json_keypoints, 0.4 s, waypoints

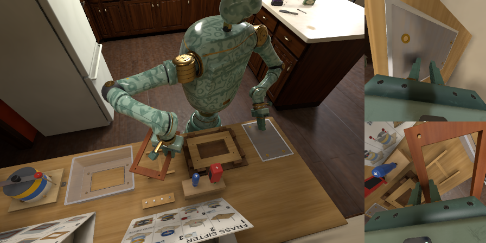R 275 -483 220, 0 0 -100, -79 -62 0, 20. L 370 102 16, 65 -28 -70, 65 -27 71, 23. Base. Camera 582 -626 854, -51 35 -78, 60 80 -2
{"right": {"points": [275.7, -482.9, 339.7, 291.0, -470.5, 219.7, 259.7, -495.2, 219.8]}, "left": {"points": [291.8, 134.9, 100.1, 384.4, 96.0, 30.9, 356.4, 107.8, 0.3]}, "base": [0.0, 0.0, 0.000]}

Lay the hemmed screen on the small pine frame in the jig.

{"right": {"points": [276.3, -482.7, 339.9, 283.8, -476.5, 219.8, 267.7, -489.2, 219.9]}, "left": {"points": [250.2, 154.0, 103.2, 342.2, 115.3, 33.0, 313.2, 127.6, 2.0]}, "base": [0.0, -0.1, 0.000]}
